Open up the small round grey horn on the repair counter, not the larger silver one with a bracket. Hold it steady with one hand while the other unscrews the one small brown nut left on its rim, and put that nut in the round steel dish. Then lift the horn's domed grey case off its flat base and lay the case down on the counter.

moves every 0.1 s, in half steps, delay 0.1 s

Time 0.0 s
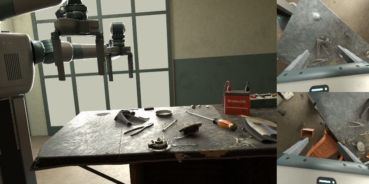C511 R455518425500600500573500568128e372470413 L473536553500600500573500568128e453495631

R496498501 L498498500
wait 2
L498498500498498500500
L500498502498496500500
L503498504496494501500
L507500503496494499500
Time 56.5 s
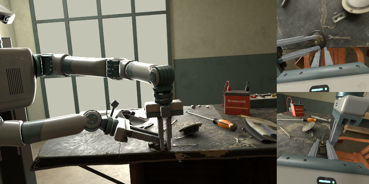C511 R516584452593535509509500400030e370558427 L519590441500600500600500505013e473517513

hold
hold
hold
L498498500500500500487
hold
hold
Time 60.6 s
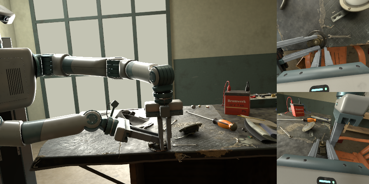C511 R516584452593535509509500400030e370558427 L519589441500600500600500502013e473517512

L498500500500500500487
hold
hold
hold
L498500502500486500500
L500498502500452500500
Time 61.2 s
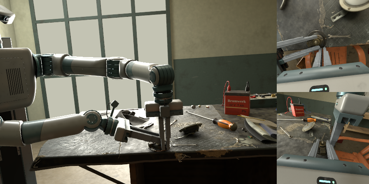C511 R516584452593535509509500400030e370558427 L519589441500600500600500502006e473517512

L505498503500414500500
L507498505500382500500
L508496507500368500500
L506496509500364500500e497500495
L504494509500380500500
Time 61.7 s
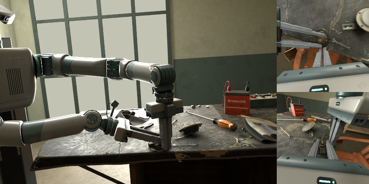C511 R516584452593535509509500400030e370558427 L520589441500600500585500553006e472518512

L502494508500418500500
hold
hold
R494518493
hold
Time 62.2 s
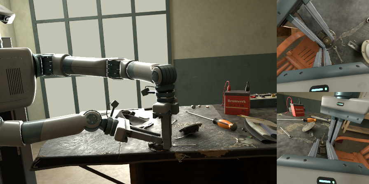C511 R516584452593535509509500400030e370558427 L521589442500600500545500589006e473517513

hold
L498498500500500500500
hold
hold
hold
L498498500500500500500
hold
hold
hold
R497518495 L498498500500500500510
L498498500500500500507
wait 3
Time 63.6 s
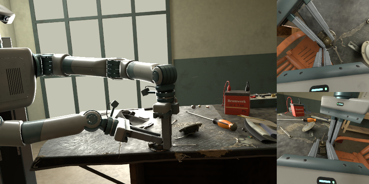C511 R516584452593535509509500400030e370558427 L521589442500600499544501590006e473518513

hold
R494518493 L498500500502504500500
L496500501502538498500
L493500497502576498500
L491500496502612500500
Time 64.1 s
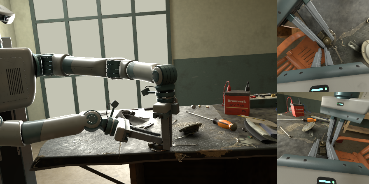C511 R516584452593535509509500400030e370558427 L521589442500600500548500588013e473517512

L489500494502632500500
L489498494502636500500e495498487
L489498496500628500500e498496498
L492498500500594500500
R497518495
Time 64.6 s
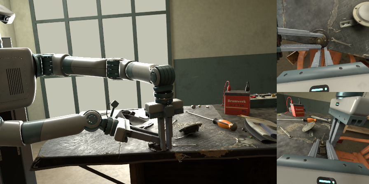C511 R516584452593535509509500400030e370558427 L520589441500600500597499526013e473517512

L496500501500524500500
hold
hold
L498498500
R494518493 L498498500500500500487
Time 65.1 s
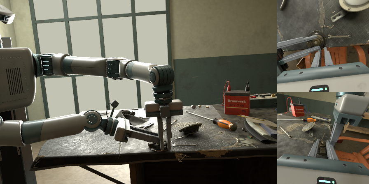C511 R516584452593535509509500400030e370558427 L519589441500600500600500502013e473517513

hold
hold
hold
L498498500500494500500
L500498500500466500500
L504496499500428500500
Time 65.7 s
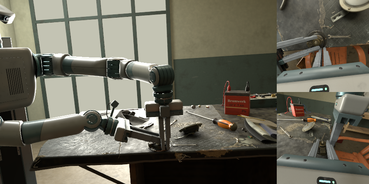C511 R516584452593535509509500400030e370558427 L519589441500600500600500503006e473517513

L506496501500394500500
L507494503500372500500
L507494505500364498500e496500493
L506494507500368498500
R497518495 L503494505500402498500
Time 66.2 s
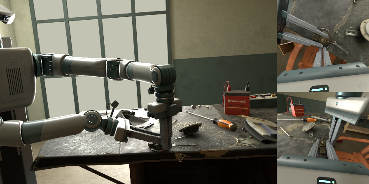C511 R516584452593535509509500400030e370558427 L520589442500600500572500569006e472518512

L501498504500442500500
hold
hold
L498498500
R494518493
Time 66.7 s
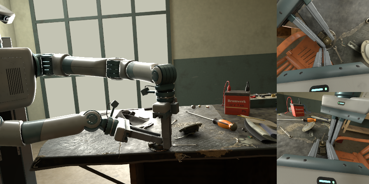C511 R516584452593535509509500400030e370558427 L521589442500600500545500589006e472518512

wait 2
L500474498
L500446498
L501406504
L502382520500498500500e510438516
Re502494502 L507388562500494500500e528442566
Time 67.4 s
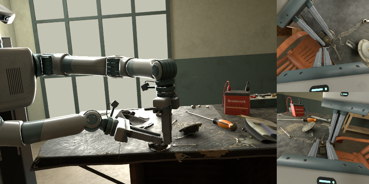C511 R516584452593535509509500400030e370558427 L521583442500600500545500589006e473515512

L508414607500492500500e543460618
R497518495 L510450647500488500500e551484655
L510476665500488502500e542500671
L510490674500488502500e530506674
L510498676500488502500e520508665
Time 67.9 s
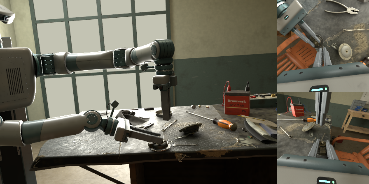C511 R516584452593535509509500400030e370558427 L523567461501600500540500592006e480507535

L511500678500486502500e509508662
R494518493 L511500678500486502500e498506658
L510500676500486502500
L510498676502486502500
L510498676502486502500
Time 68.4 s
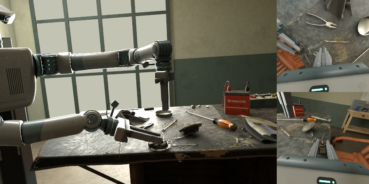C511 R516584452593535509509500400030e370558427 L526566495501600500532500595006e482508568

L510498676502488502500
L512498675500488500500
L512498673500488500500
L512500673500486500500
L509508670502486502500
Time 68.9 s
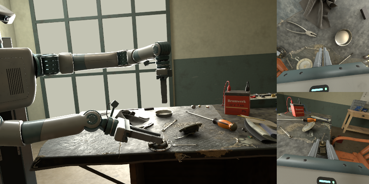C511 R516584452593535509509500400030e370558426 L529566530501600500524500597006e475509596

R497518495 L509532649502488500500
L507560621502492500500
L504580579
L502580540500498500500
R494518493 L501558514
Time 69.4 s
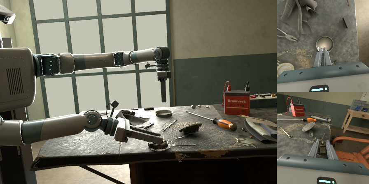C511 R516584452593535509509500400030e370558426 L530574557500600500517500599006e467510613

L499532504
hold
hold
hold
hold
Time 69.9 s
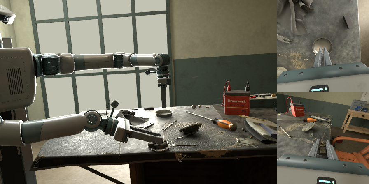C511 R516584452593535509509500400030e370558426 L531581559500600500516500599006e466511615

R497518495
hold
L499498496
L501498496
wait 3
L498516498
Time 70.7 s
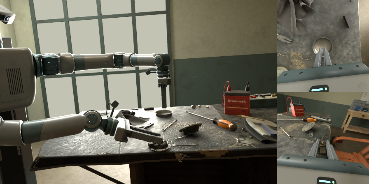C511 R516584452593535509509500400030e370558427 L531581559500600500516500599006e466511614

L496534501
L496546501
L496546501
L498540500
L498534500
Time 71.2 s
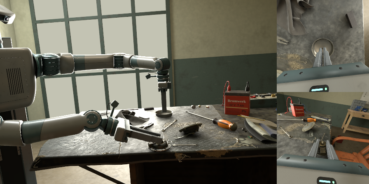C511 R516584452593535509509500400030e370558427 L530588559500600500516500599006e466512614

hold
hold
hold
L500500498
hold
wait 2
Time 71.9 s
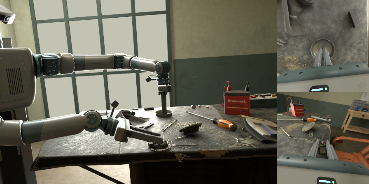C511 R516584452593535509509500400030e370558427 L530592559500600500516500599006e466513614

L498498500500500500524
R495516495 L498494500
R495514497 L498474500
R495512497 L498446498
R495510497e505496505 L497406496e500478500
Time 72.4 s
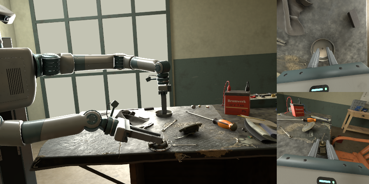C511 R516584452593535509509500400030e370558426 L531590559500600500516500599030e466513614

R496508499 L495378487500498500500
R496506499 L492376453500494500500
R496504499 L486394411500490500500
L481430371502486500500
R496502501 L476462346502482500500
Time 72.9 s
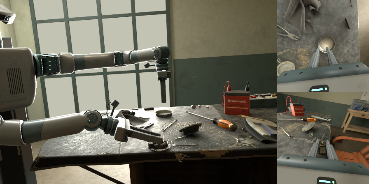C511 R516584452593536508509500400030e370558427 L530570551500600500513500599030e468509612

L475484334500480500500
L473494330500480500500e549500382
L472498328500480500500e545498374
L472498328500482500500e542498367
L474498328498480500500e536500360
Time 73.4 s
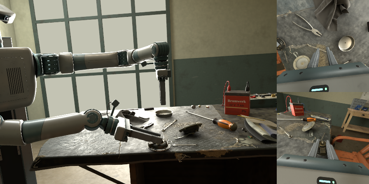C511 R516584452593537508509500400030e370558427 L525567519500600501500499600030e477509591

L474498328498480500500e529502355
L474498328498480498500e518502351
L474498328500482498500e511500347
L475500330500482498500e503500340
L475504330500482498500e494500336
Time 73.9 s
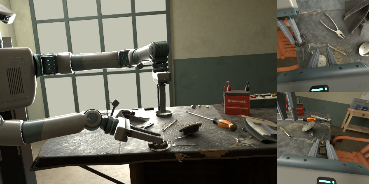C511 R516584452593537508508500400030e370558427 L521567485500600501487499599030e482508564

L479520339500484498500e485508342
L482538355498486498500e480518353
L489552388e479526380
L494556422e482528412
L497542456
